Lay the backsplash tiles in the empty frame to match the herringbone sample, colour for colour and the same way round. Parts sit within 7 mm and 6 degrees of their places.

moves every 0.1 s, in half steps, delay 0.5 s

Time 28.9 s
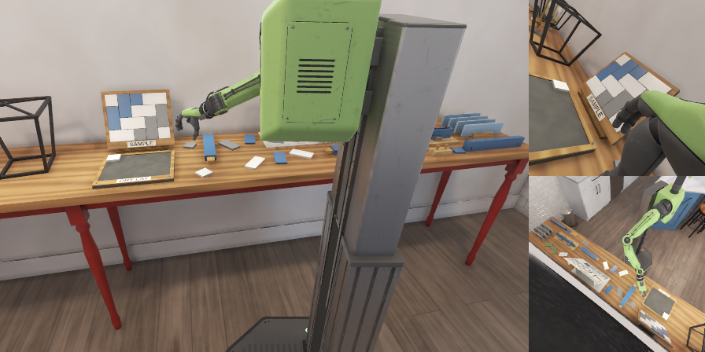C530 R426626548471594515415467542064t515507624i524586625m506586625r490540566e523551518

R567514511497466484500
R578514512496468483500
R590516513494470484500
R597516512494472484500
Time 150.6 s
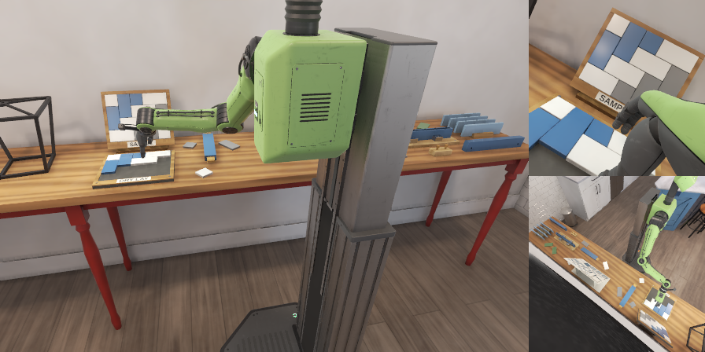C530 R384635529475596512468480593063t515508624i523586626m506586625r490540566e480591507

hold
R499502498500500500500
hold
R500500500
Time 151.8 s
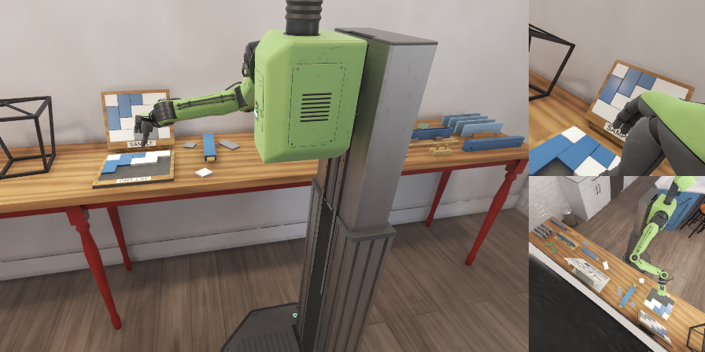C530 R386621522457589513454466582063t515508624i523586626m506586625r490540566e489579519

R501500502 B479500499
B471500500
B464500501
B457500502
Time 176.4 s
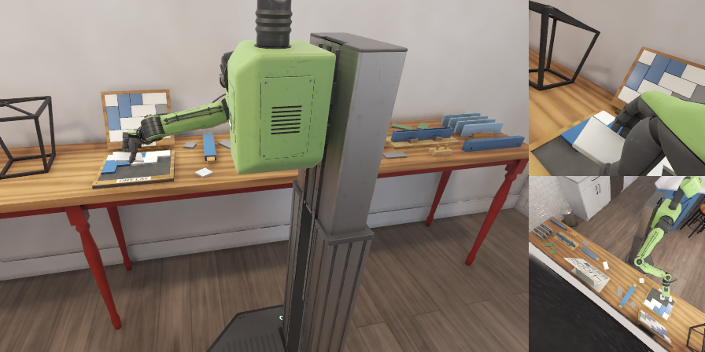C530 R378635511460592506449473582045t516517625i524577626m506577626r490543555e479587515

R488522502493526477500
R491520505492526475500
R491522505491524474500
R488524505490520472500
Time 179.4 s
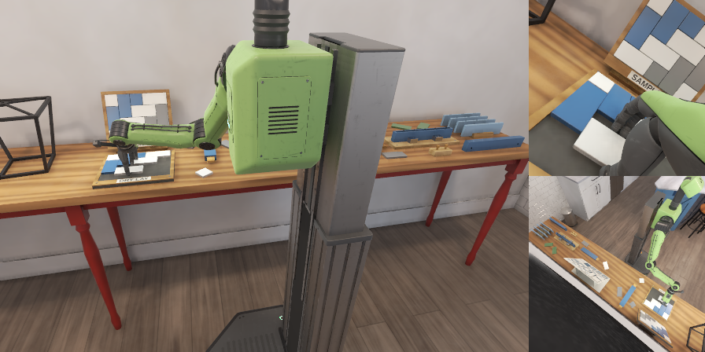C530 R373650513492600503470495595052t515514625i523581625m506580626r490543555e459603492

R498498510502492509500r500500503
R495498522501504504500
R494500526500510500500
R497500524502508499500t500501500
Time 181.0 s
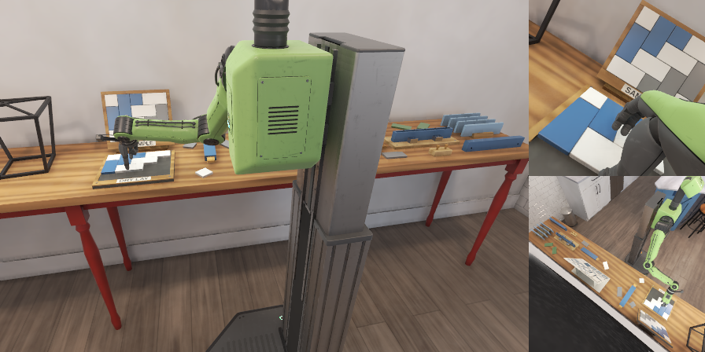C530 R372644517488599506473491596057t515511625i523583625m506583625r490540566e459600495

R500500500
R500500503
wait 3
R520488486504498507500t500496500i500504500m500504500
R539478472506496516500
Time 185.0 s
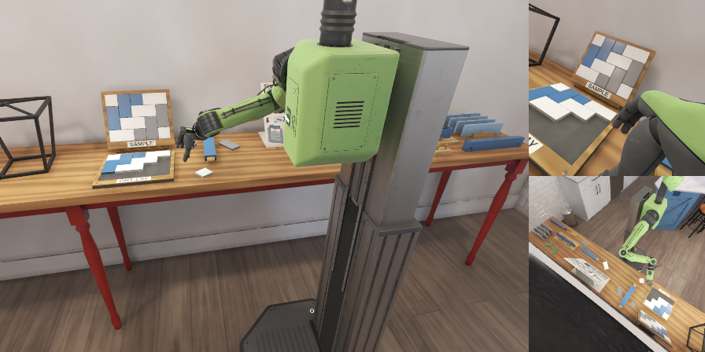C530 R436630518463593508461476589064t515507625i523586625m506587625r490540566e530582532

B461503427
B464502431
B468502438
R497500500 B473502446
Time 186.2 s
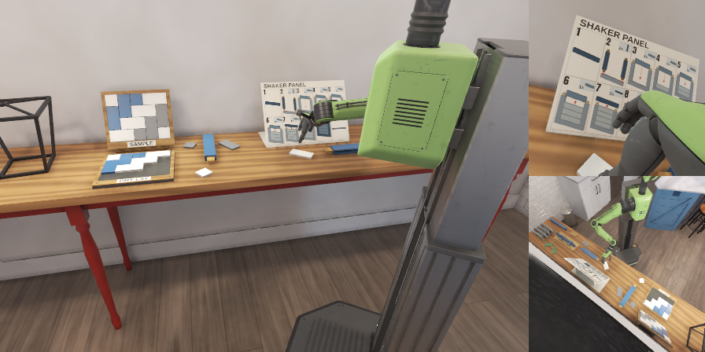C530 R547630562472592527514476596064t515507625i523586625m506587625r490540566e631582525

hold
hold
hold
R498518507495512497500 B500500500
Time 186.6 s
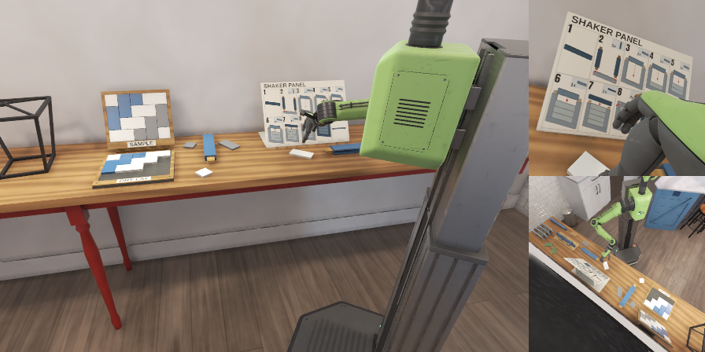C530 R547630562473593526514477596064t515507625i523586625m506587625r490540566e631582525

R496536511488522492500
R493544511484524487500
R493542511483522486500
R495542512481520484500
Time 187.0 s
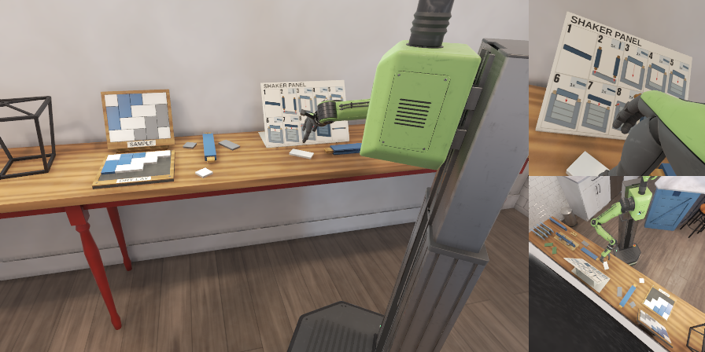C530 R547630562473593527514477596064t515507625i523586625m506587625r490540566e631582525

R495542512480518483500
R495544512480514483500
R495544510481510484500
R497540505485506489500
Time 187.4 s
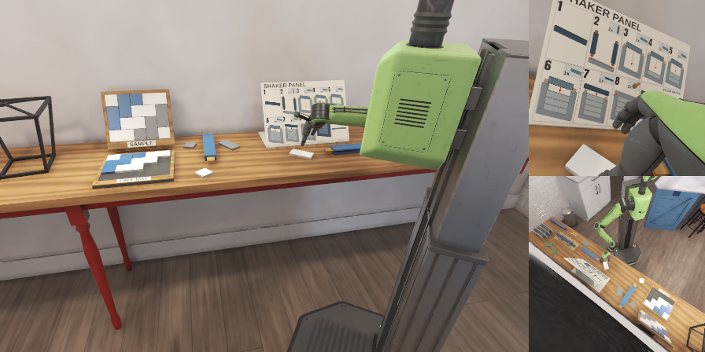C530 R547637564483596521526484595064t515507625i523586625m506587625r490540566e621598517

R500532503489504493500
R501518502
R500506500
hold
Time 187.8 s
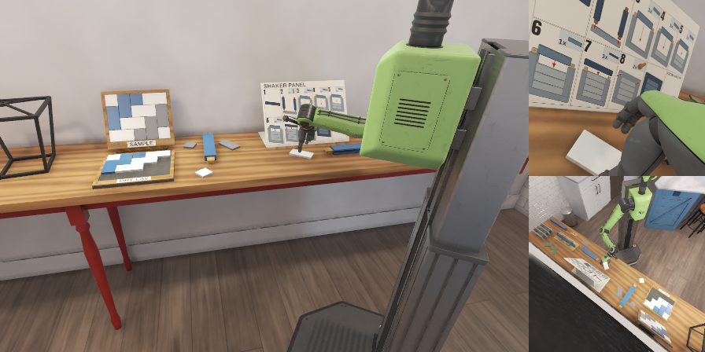C530 R546647566497600508536494593064t515507625i523586625m506587625r490540566e608606514

hold
R500500500t500504500i500496500m500496501
R500502500t500511500i500488500m500488501
Rt500511500i500488500m500488500
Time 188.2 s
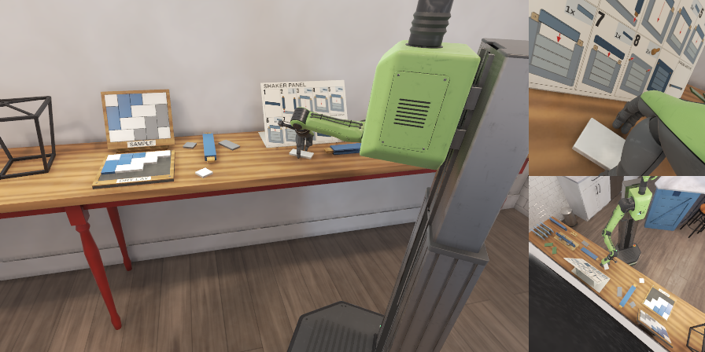C530 R546653566501600501539498592064t515507625i523586625m506587625r490540566e604607512

R500504500t500501500i501500500m500499500
Rt500504499i500501500m500500499r500500499
Rt501509499i500498500m500497499r500500497
Rt501515498i499492499m500492498
R504500502r500500497
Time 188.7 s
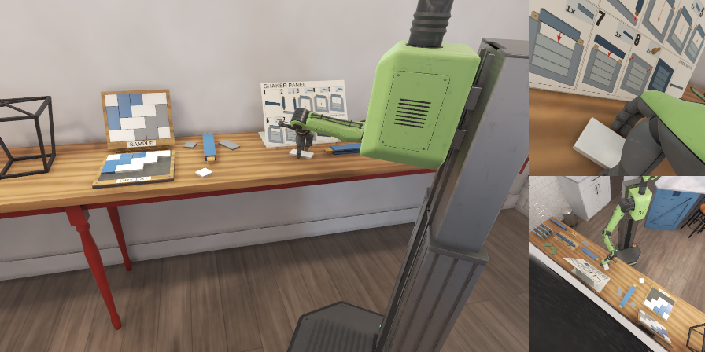C530 R546653566501600501538499592051t515512625i524578626m506579626r490540566e604607512

R505488503503500500500t502516498i499493499m500492499r500500497
R505472506508496501500
R500458513515490508500r500500497
R496454520520486514500
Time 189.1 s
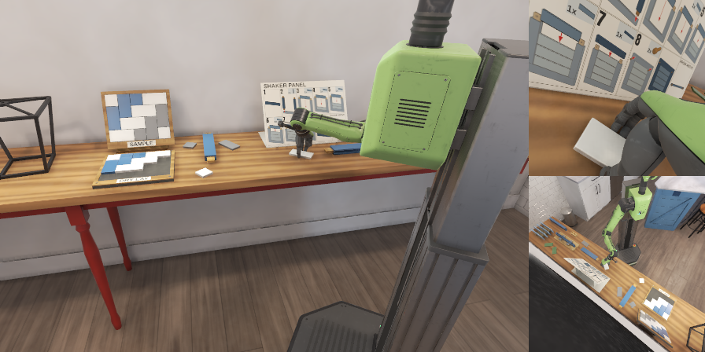C530 R545653566500600501538499592047t514515624i524577626m506577625r490541564e604607512

R491460526523482517500m500493498r500501497
R490464532523478517500
R489466533521474516500
R489466533520474514500t500515498i500493499r500501499
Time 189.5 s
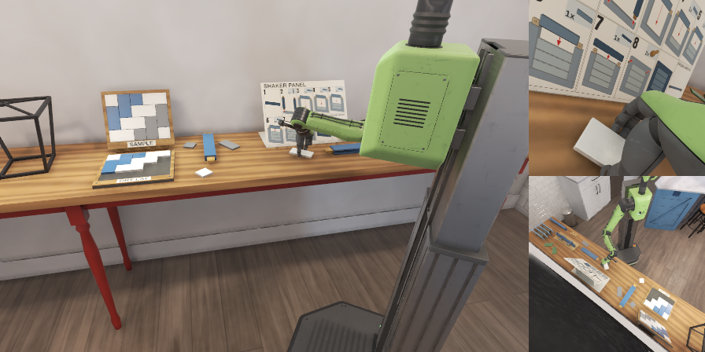C530 R546650567499600505536496593045t515516624i523576625m506576626r490541560e608605514

R489468530519472513500
R489468527516472513500
R494480518509482508500
R498492507
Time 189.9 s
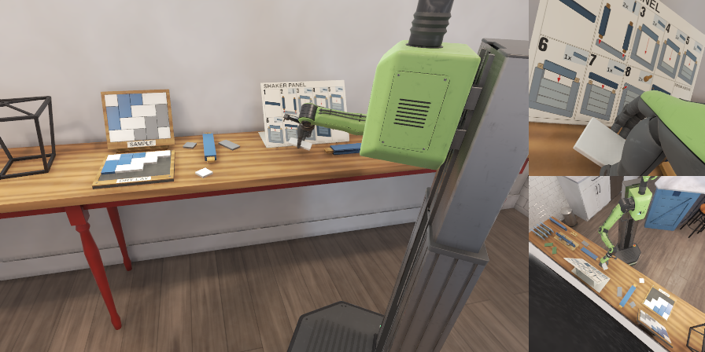C530 R543641573485597520524484596045t515516624i523576625m506576626r490542557e617598519

hold
hold
hold
hold
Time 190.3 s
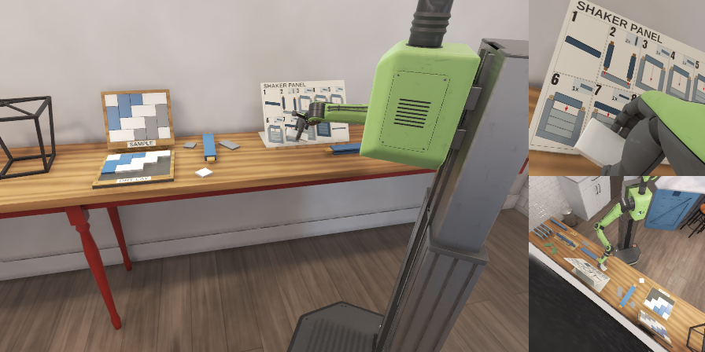C530 R541634580472592528507473596045t514516624i524576625m506576626r490542556e625588524

B501500503
B502500511
B505500523
R496500498 B507500536
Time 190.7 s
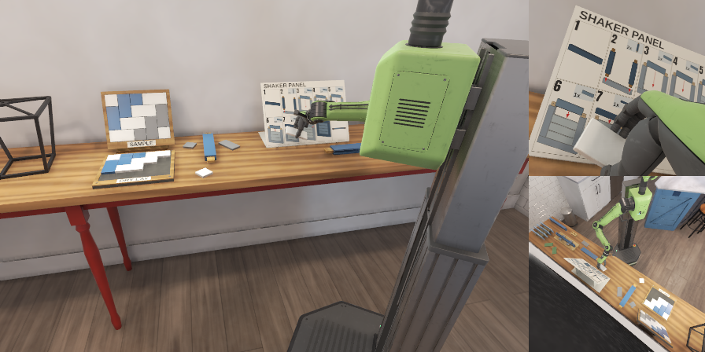C530 R540634580471592528506473596045t514516624i524576625m506576626r490542556e625588524

B510500547
Rt502515498r500501499 B512501556
R497498500 B514501564
R496498498500498500500 B514501570
B515501574
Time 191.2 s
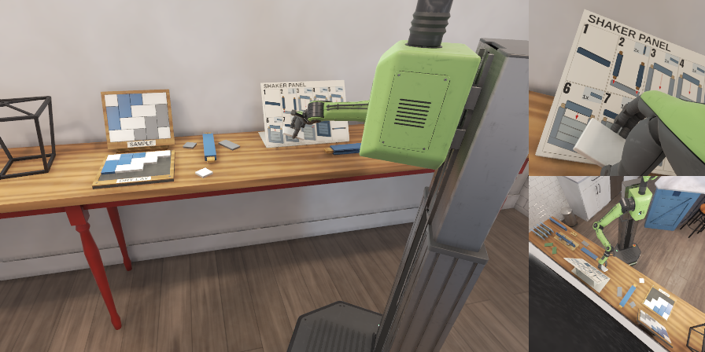C530 R532634578470592527502473596045t514516624i524576625m506576626r490542556e616588527

B516501577
B517501578
B516501576
B515501573
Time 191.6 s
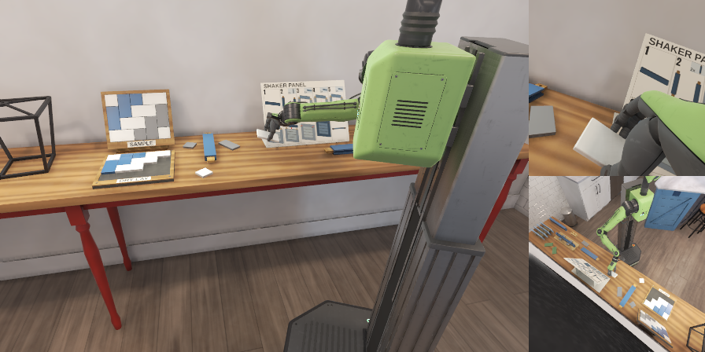C530 R498634566466592521485473595045t515516624i524576625m506576626r490543556e589588530

B514501567
B512501560
B510501550
R503498500 B508501540
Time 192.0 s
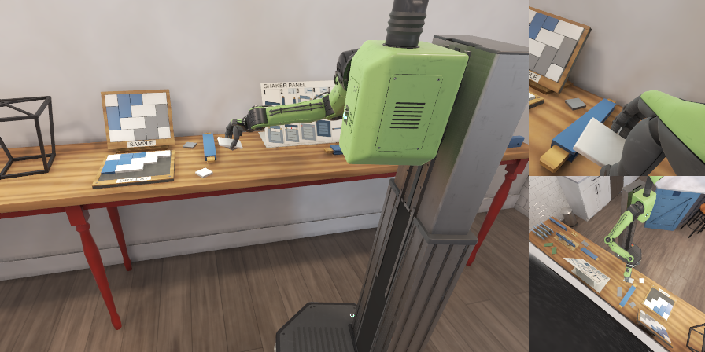C530 R459634541462592512463473589045t515516624i524576625m506576626r490543556e556588527

R504498502 B506501529
B504500517
R503500503 B503500506
B509500500
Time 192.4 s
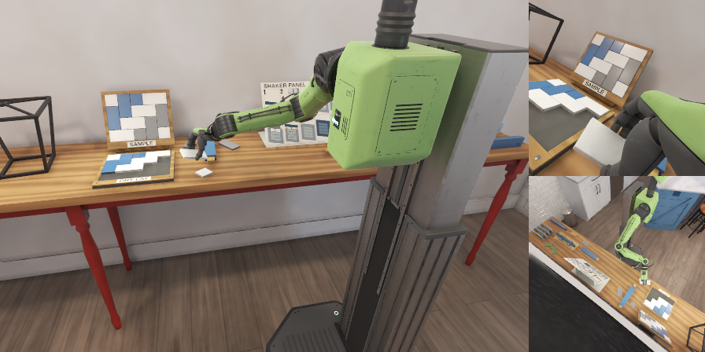C530 R432634514460592505446473580045t515516624i524576625m506576626r490543556e531588520

B522500499
R497500497500502500500 B536500499
B547500498
B555500498
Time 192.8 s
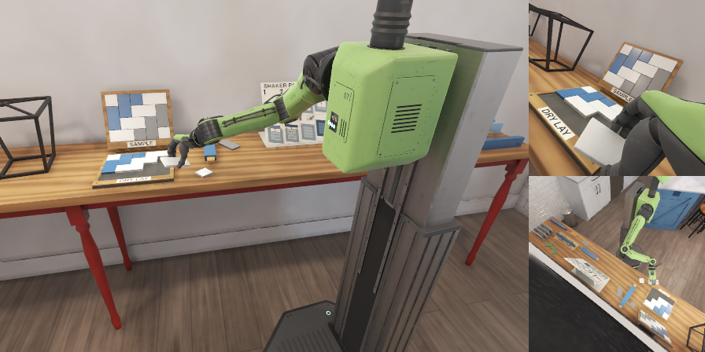C530 R423634502460592502441473576045t515516624i524576625m506576625r490543556e523588517

B560500498
B563500499
B564500499
B561500499
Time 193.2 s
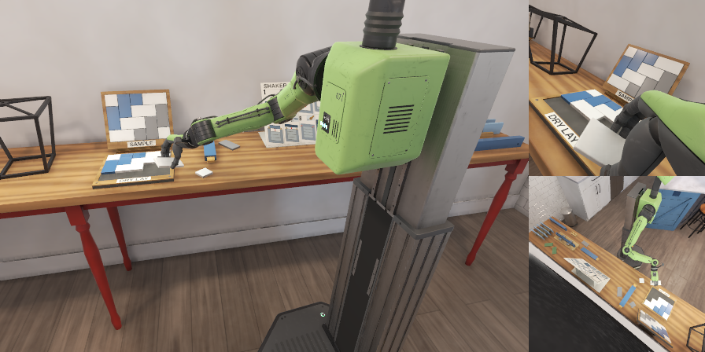C530 R413634499460591502441473576045t515516624i524576625m506576625r490543556e510587512

B555500499
B546500500
R504496502 B536500500
B523500500
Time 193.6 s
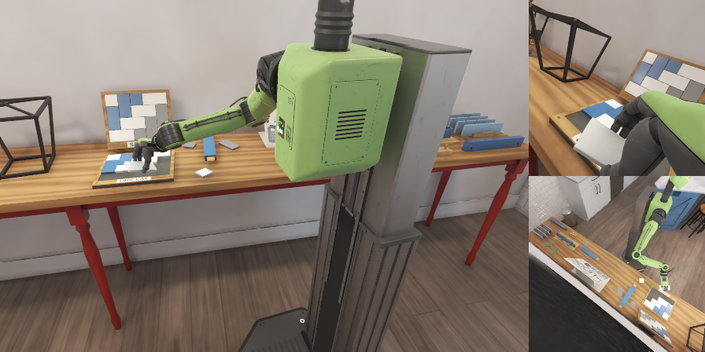C530 R388634490460592502441473576045t515516624i524576625m506576625r490543556e485588503

B511500499
B504500491
B504500478
R504498502 B506500466
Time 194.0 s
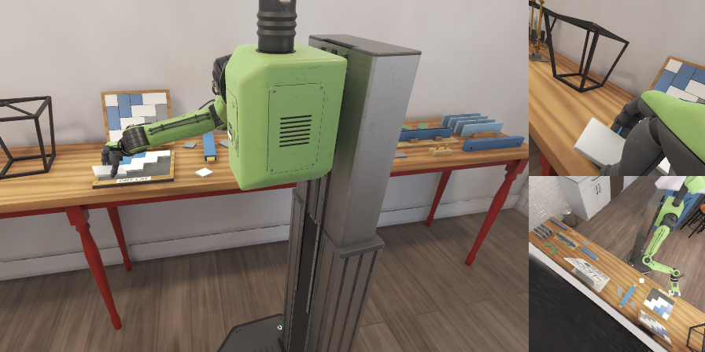C530 R367634483460592502441473576045t515516624i524576625m506576625r490543556e466588496

B507500467
B504500481
R497500497
R500498497
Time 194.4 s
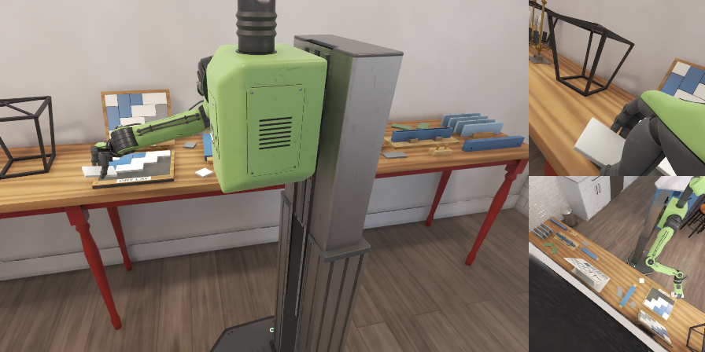C530 R365634485460592503443473578045t515516624i524576625m506576625r490543556e466588497

hold
hold
hold
hold
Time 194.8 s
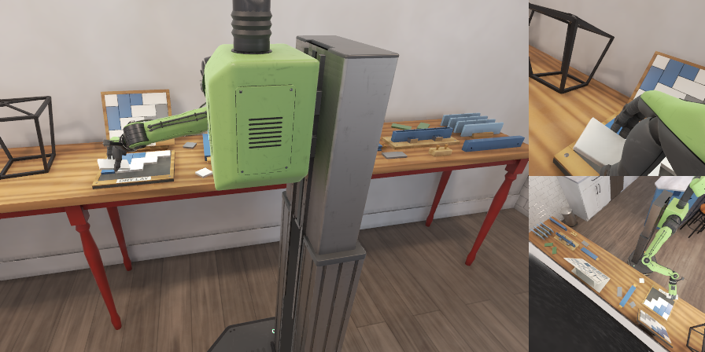C530 R370634496460592506449473582045t515516624i524576625m506576625r490543556e471587499

hold
R494506502499512493500
R490514506497524487500
R487520503496526483500
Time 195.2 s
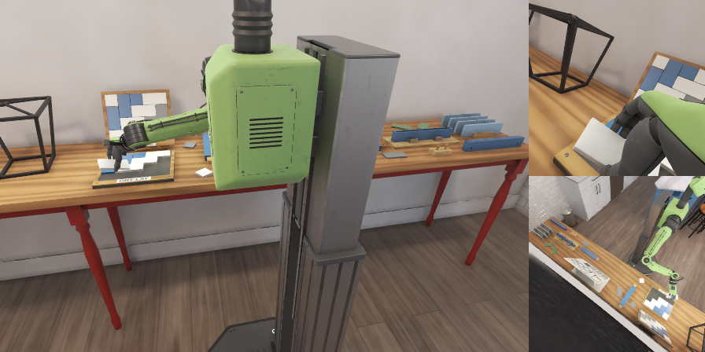C530 R370634495460592506449473582045t515516624i524576625m506576625r490543556e471588499

R487518503494524481500
R488516505493524480500
R487516506493522477500
R487518506492518475500
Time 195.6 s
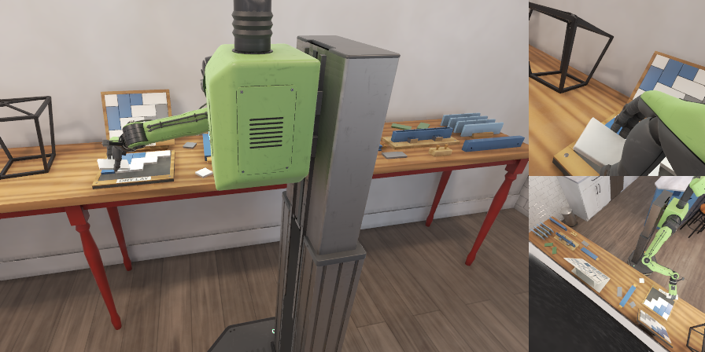C530 R369635495463593508453475585045t515516624i524576625m506576625r490543556e468593494

R485518504491516474500
R487518506490512472500
R488514505491510474500
R494508502494506484500
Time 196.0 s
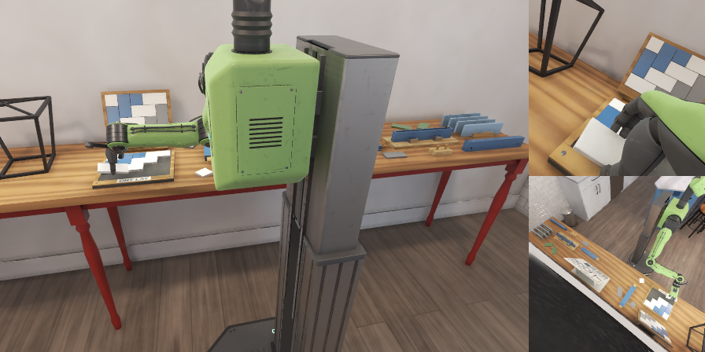C530 R367640497479597509466485593045t515516624i524576625m506576625r490543556e457600483

R498502501
R501500502500500500500
R501498502
R500500500
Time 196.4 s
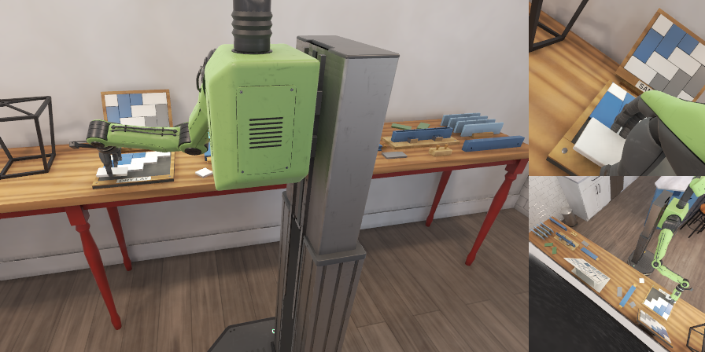C530 R364644497500600503475497597045t515516624i524576625m506576625r490543556e444600475

R500508500t500515497i499494499m500492497
R501516502
R500518503498500501500
R497514500
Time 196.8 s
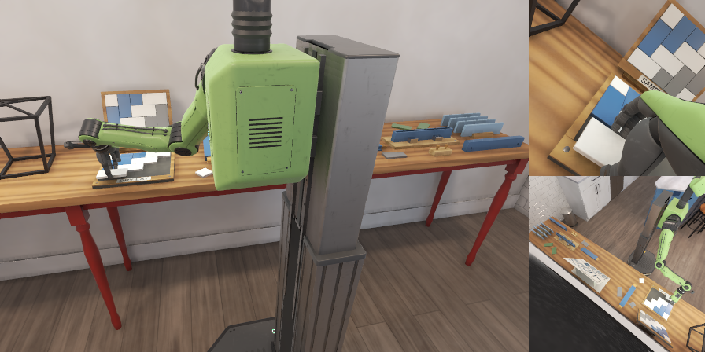C530 R364645498504600501476501597045t515516624i524576625m506576625r490543556e443600474

R496508498497500500500
R496504498
hold
hold
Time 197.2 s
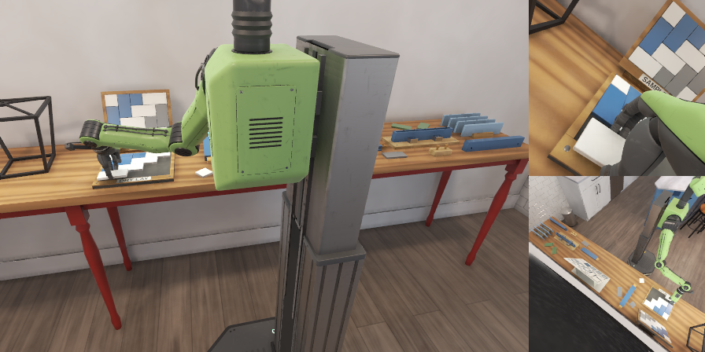C530 R364647498504600500476501597045t514516624i524576625m507576625r490543556e443600474

hold
hold
hold
R502498499
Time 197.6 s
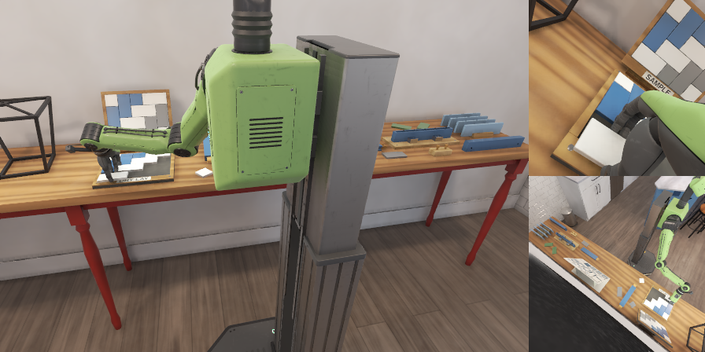C530 R363649498504600499476502597045t514516624i524576625m507576625r490543556e442600473

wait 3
R500500500t500508499i500497499m500496499
Rt501500500i500499500m500499500
R500500500501498504500t500499500i500501500m500501500
R502498499503496510500t500498500i500503500m500503500
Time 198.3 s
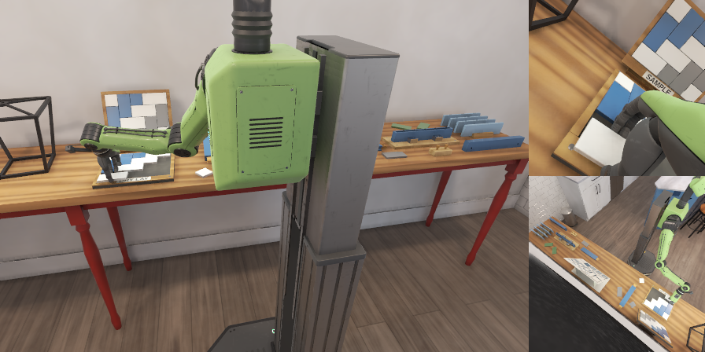C530 R363649498504600499476502597045t514516624i524576625m507576625r490543556e443600473

R503496497506492516500t500497500i500504500m500504500
R502494499506490519500t500497500i500504500m500504500
R502496499506488519500t500498500i500503500r500498504
R500498497504486520500r500499505
R500500497504486520500m500501500r500499505
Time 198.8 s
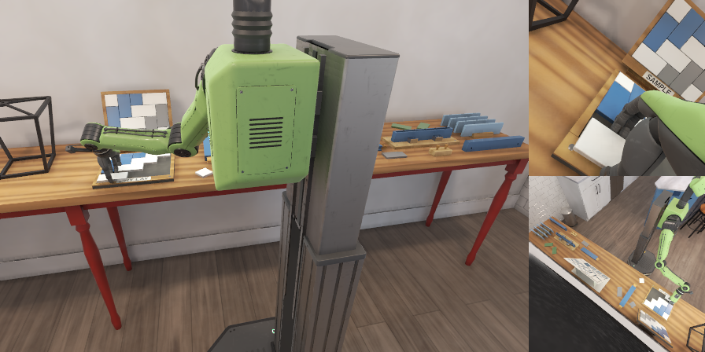C530 R363649498502600500475501597049t515513624i524577625m507577625r490543556e444601474

R500498500501488517500r500499505
R498500510502496509500t500501500r500499505
R495500522501504502500r500499504
R494500526500508497500
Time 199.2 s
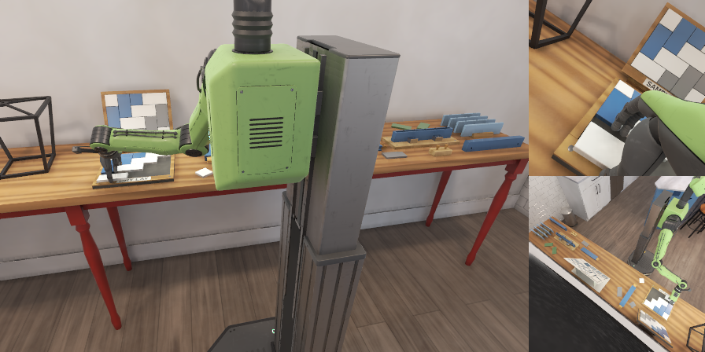C530 R363648498488599504468493594056t515511624i524581625m507581625r490542558e453602479

R495500525502508496500t501501500
hold
R501498507500504497500
R500492503499508490500
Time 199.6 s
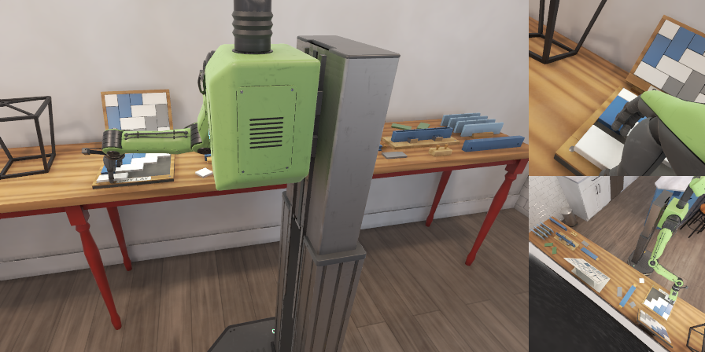C530 R363648499479598505464488592056t515511624i524582625m507582625r490541564e456601482

R500484500499510483500
R500478497497512481500
R502478496496512480500
R502486496497508487500
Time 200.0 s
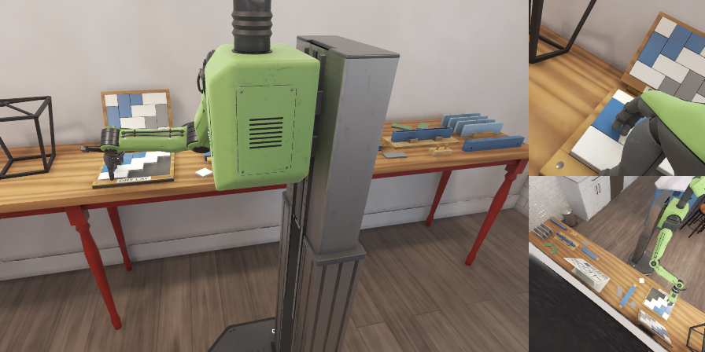C530 R362648503481598506468488594056t515511624i524582625m507582625r490540566e454601481

hold
hold
hold
R504488492506490510500t500496500i500504500m500504500
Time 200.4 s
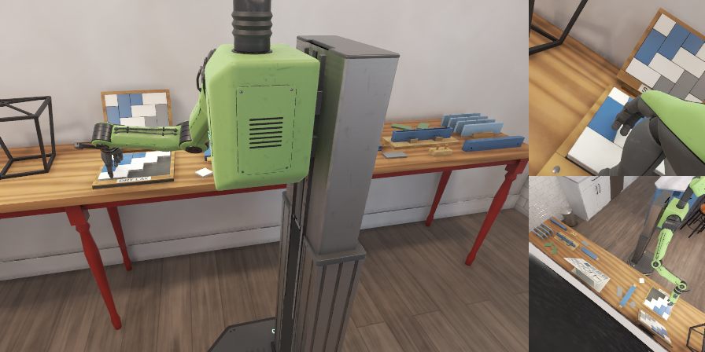C530 R362645503493600505474493596056t515511624i524582625m507582625r490540566e446599478

R508476485511482519500
R513472481512476524500
R510472481511474522500
R509474479510472521500i500501500
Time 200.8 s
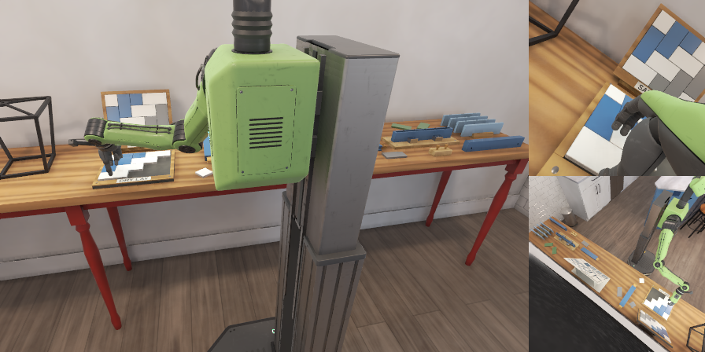C530 R363644503497600504476495597056t515511624i524582625m507582625r490540566e445599477

R507476481510470518500
R509476482509470516500
R509476482507470515500
R507478481508468512500
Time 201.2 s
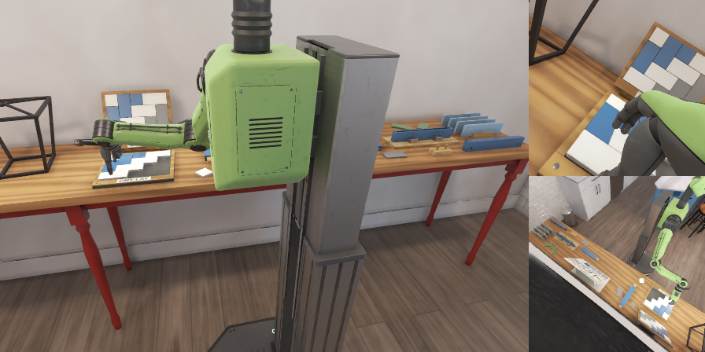C530 R364639500482598510464484592063t515508624i524585625m507586625r490540566e457599485

R506480482506468510500
R504488486502480506500
hold
R499500498500500500500
